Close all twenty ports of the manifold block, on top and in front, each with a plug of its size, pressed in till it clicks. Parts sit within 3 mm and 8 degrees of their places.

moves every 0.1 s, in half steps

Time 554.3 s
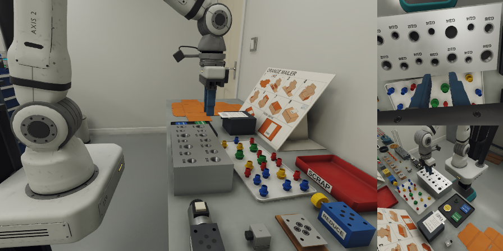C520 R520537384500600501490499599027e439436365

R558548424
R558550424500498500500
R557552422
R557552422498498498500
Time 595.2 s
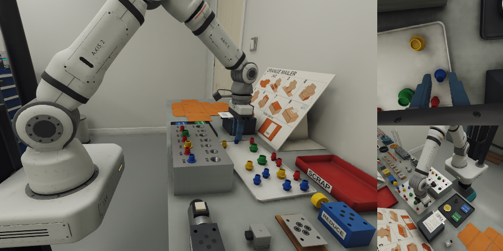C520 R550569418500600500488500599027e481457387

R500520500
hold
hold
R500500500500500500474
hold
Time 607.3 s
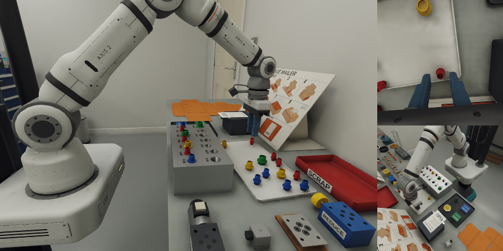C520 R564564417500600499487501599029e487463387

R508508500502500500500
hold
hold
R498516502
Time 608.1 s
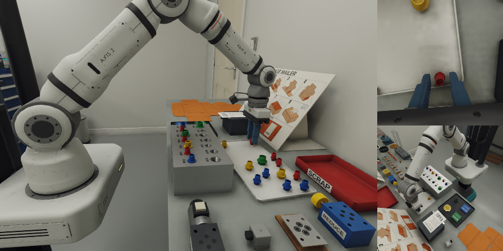C520 R564570417500600500487500599029e490465387

R500502500
R500500498500500500471
hold
R500500500
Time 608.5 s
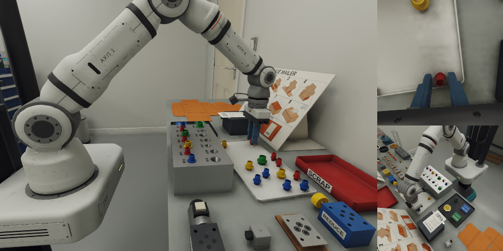C520 R564570417500600500487500599025e490466387

hold
hold
hold
R496496499
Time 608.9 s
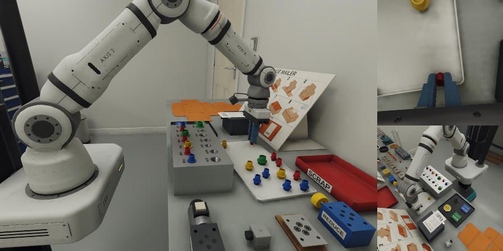C520 R564571417500600500487500599012e490466387

R480480494
R461462490
R439452484
R424452479
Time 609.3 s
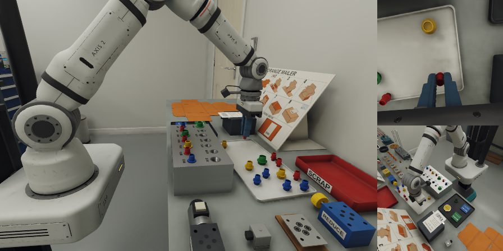C520 R554563414500600500487500599012e483458385

R419454476
R417454475
R417458475
R415458475
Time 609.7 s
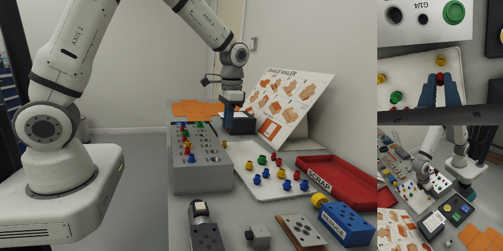C520 R536553408500600500487500599012e466446379

R415460475
R417464477
R428472480
R444480485
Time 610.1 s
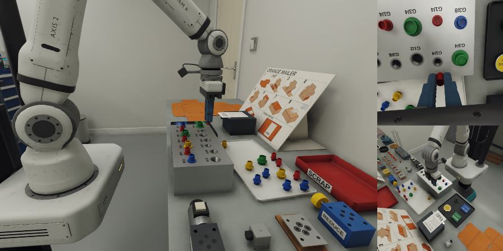C520 R519547403500600500487500599012e450439372

R470490492
hold
R500502500
hold
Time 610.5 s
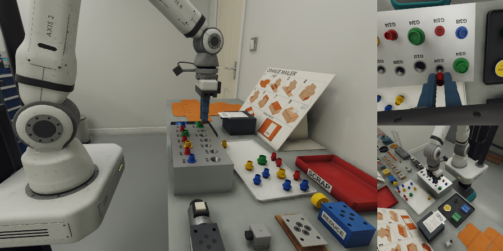C520 R517546402500600500487500599012e446438371

R500502498
R500518498
R500534498
R500532500
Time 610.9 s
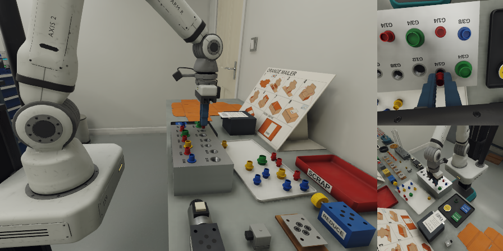C520 R517551402499600500487500599012e448439372

R500526500
R498526500500500498500
R500532500
R500526500
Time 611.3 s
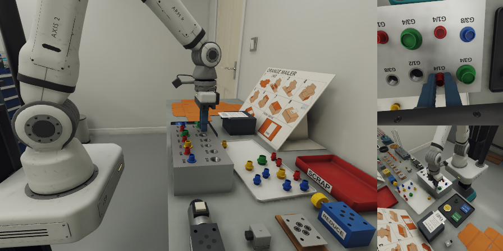C520 R517555402501600500487500599012e451439373

hold
hold
R500508500
R500502500500500502510
hold
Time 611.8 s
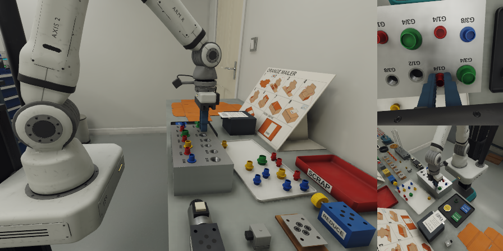C520 R517555402501600500487500599012e451439373

hold
hold
R500494500
R500474500
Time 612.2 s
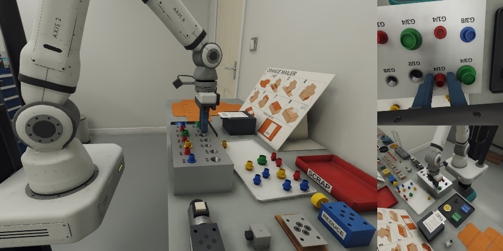C520 R517555402500600500487500599022e451439373

R507458503500500500508
R542472514
R579500526
R588536530
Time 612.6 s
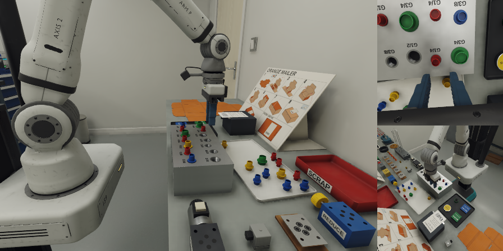C520 R526550405500600500487500599030e455441375

R573558525
R546566515
R524562507
R507536503
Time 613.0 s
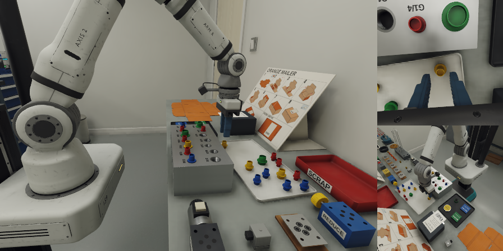C520 R537563409499600500487500599030e470449381

hold
R498500500
hold
R500502500
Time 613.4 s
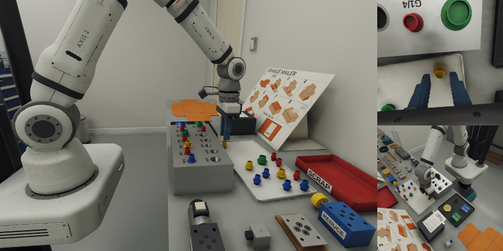C520 R537564409500600500487500599030e470449381

R500516500
R498532498
R500532498
R500518500
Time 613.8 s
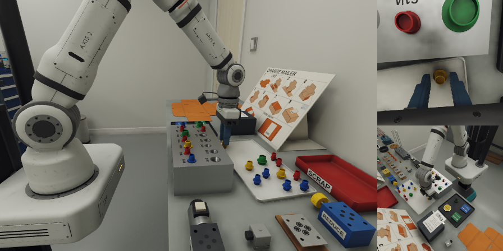C520 R537569409500600500487500599030e473451382

R500508500
hold
hold
R500498500500500500471
hold
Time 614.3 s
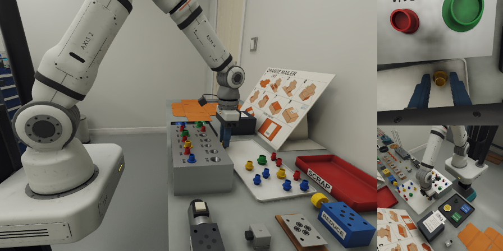C520 R537570409500600500487500599030e473451382

hold
hold
hold
hold
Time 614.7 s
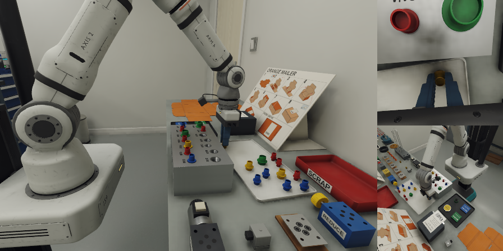C520 R537570409500600500487500599014e473451382

R498496500
R495474497
R492448493
R485428487
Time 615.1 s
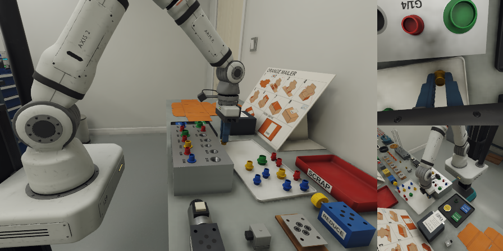C520 R536565409500600500487500599014e470449381

R474422481
R464426473
R454434465
R446450456
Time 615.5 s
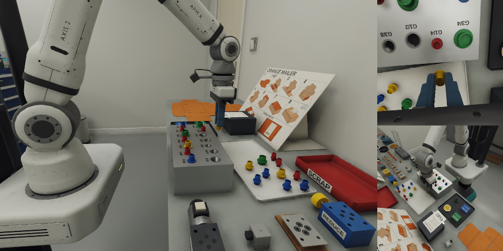C520 R529549403500600500487500599014e456441374

R439466454
R444488459
R456502466
R475506481
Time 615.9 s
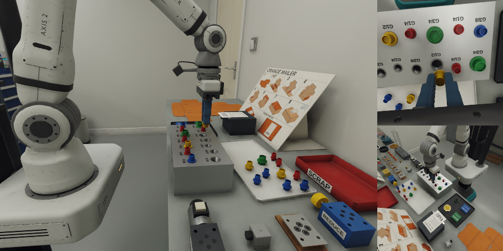C520 R517546394500600500487500599014e444437368

hold
hold
hold
R500516500
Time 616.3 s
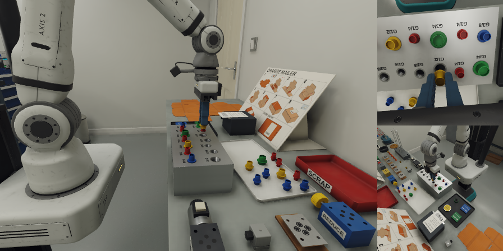C520 R516546393500600500487500599014e443437368

R500532500
R502532500
R500524500
R500526500
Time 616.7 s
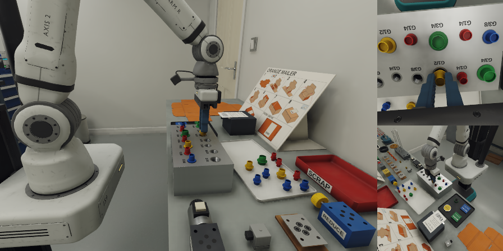C520 R516552393500600500487500599014e447438369

R500532500
R500526500
hold
hold
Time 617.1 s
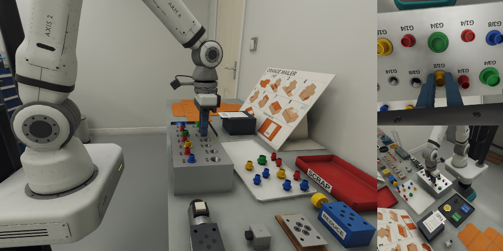C520 R516555393500600500487500599014e449438370

R500508500
R500502500500502500510
hold
hold
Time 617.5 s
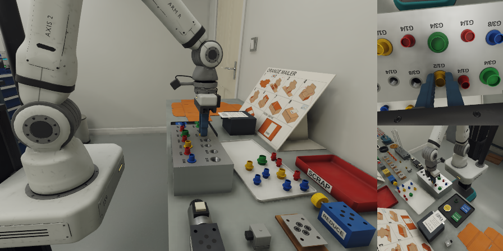C520 R516555393500600500488500599016e448438370

hold
R500494500
R500474500
R505458497
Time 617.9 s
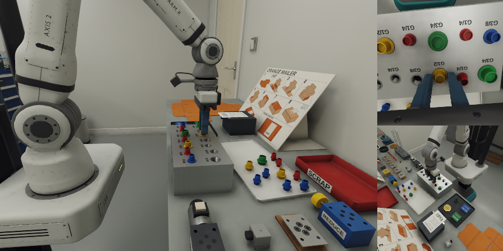C520 R516551393500600500488500599024e447438369

R530460477
R561472459500500500503
R575488447
R577498447
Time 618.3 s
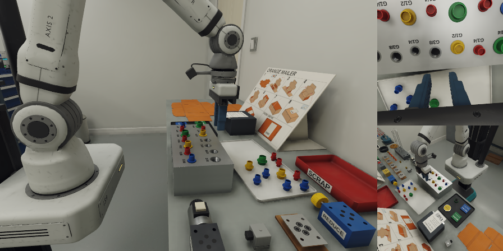C520 R527546385500600500488500599027e451439367

R575506447
R575516447
R573528448
R569538451
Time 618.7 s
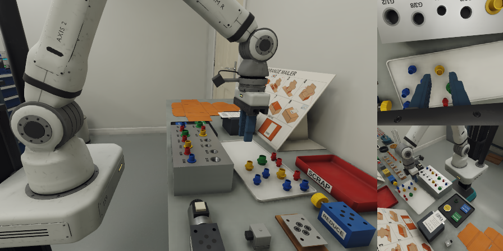C520 R543550374500600500488500599027e465444365

R564548454
R557554459
R543554471
R527546482
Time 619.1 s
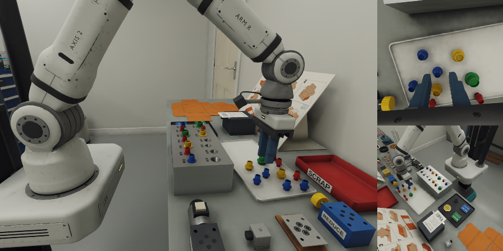C520 R556561366500600500488500599027e479452363

R512526489
R503508497
R500500500
hold
R500502500
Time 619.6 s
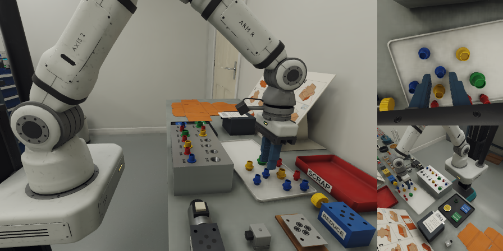C520 R558564365500600500488500599027e482454362

R500516502
R500530502
R500530500
R500520500
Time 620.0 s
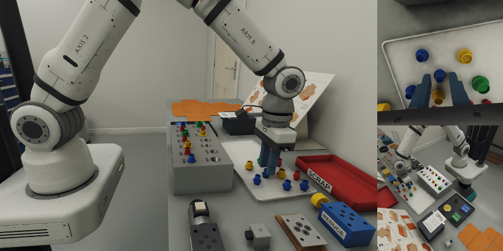C520 R558569365500600500488500599027e484456363

R500510500
hold
hold
R498498500500500500473
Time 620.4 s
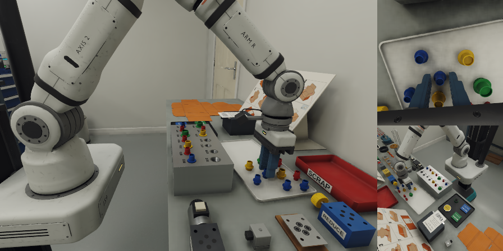C520 R558571365500600500488500599027e485456363

hold
hold
hold
hold
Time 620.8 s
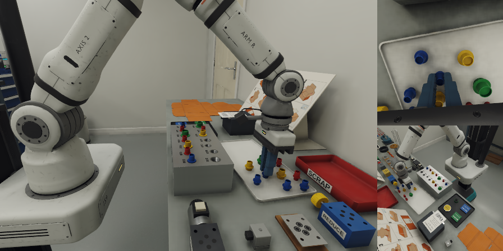C520 R558570365500600500488500599012e484456363

hold
R498496500
R481476508
R461452518
R441436529
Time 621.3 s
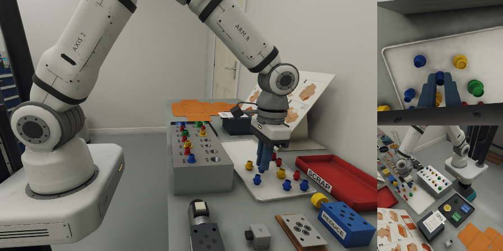C520 R554565367500600500488500599012e479452363

R428436536
R419438542
R415440543
R413446543
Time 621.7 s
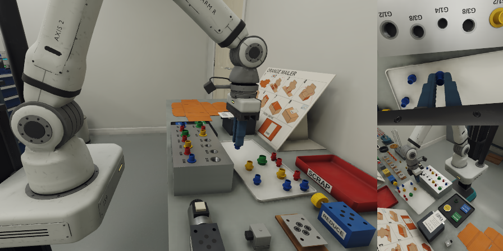C520 R536552375501600500488500599012e460442366

R415454543
R424474537
R441492529
R468500515
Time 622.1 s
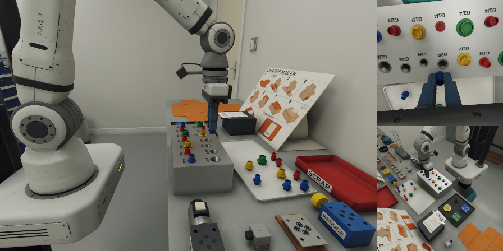C520 R520546382501600500488500599012e444437366

hold
R500500500
hold
R500502500
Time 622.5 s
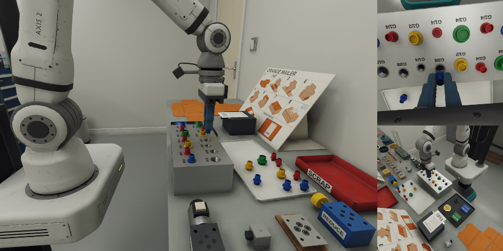C520 R519546383500600500488500599012e444437366

R500518500
R500534500
R500534500
R500526500
